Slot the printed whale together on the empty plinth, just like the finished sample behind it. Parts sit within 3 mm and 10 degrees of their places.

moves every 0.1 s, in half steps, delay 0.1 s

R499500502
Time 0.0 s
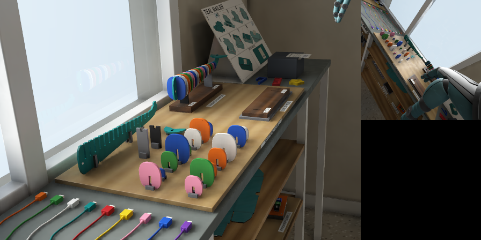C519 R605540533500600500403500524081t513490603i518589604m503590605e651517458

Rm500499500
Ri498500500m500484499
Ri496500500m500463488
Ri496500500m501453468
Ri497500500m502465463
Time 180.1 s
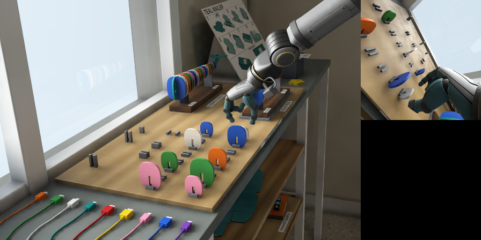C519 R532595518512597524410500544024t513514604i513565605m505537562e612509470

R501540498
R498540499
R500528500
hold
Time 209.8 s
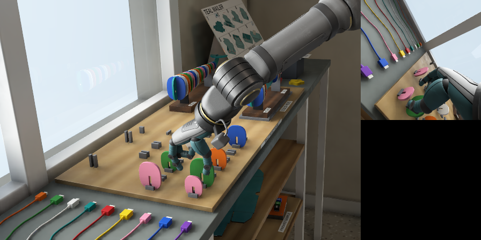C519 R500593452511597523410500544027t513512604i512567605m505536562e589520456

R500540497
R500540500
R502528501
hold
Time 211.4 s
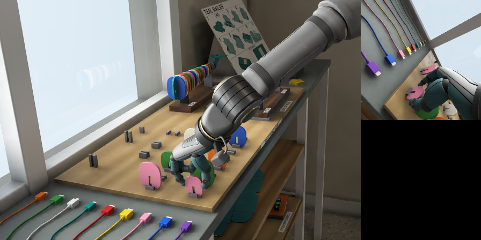C519 R500601451512596523410501544018t513517604i513560605m505536560e586523455

Rm500500497
Rm500500497
hold
hold
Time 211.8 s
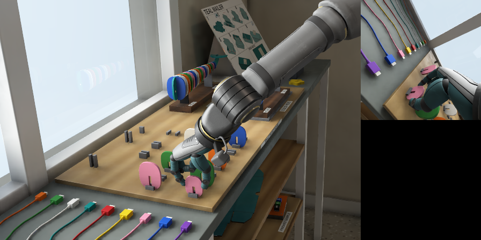C519 R500601451512596523410501544018t513517604i513560605m505536556e586523455

R500478503m500501498
R502456507
R508424519
R517406538
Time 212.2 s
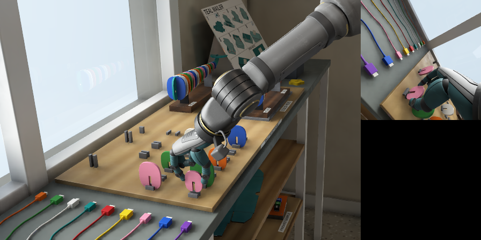C519 R500597452512597523410501544019t513517604i513560605m505537553e587522455

R531406566
R541418589
R551442609
R555460619502500501500
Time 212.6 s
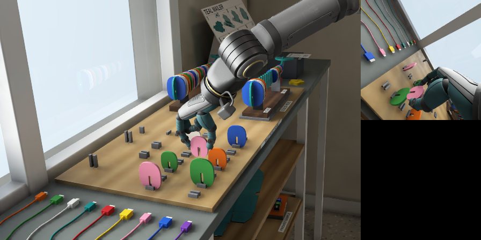C519 R504583462512597523410501544019t513517604i513560605m505537553e595515459

R559474625
R561478629
R561480629
R561480629
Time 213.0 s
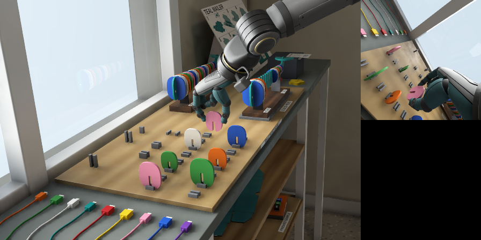C519 R513578482511596524410500544019t513517604i513560605m505537553e607510463

R561480629
R561480629
R561480629
R558480629
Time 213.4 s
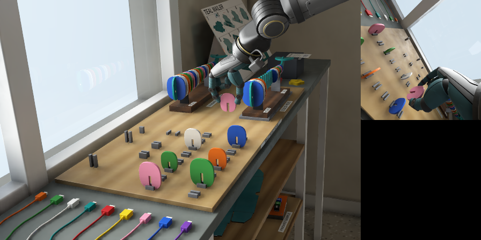C519 R523575503511596524410500544019t513517604i513560605m505537553e615507465

R558480629
R558480629503500500500
R561480629
R561480629
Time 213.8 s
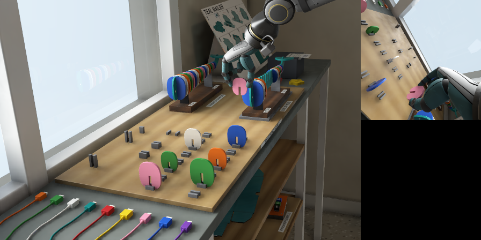C519 R532572524512596524410500544019t513517604i513560605m505537553e618507467

R561484629
R559486630
R559492630
R561496629
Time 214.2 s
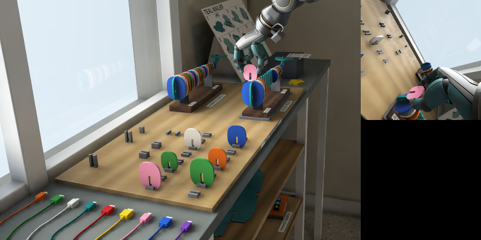C519 R542569544512596524410500544019t513517604i513560605m505537553e618507472

R561498629
R561500629
R561500629
R561500629
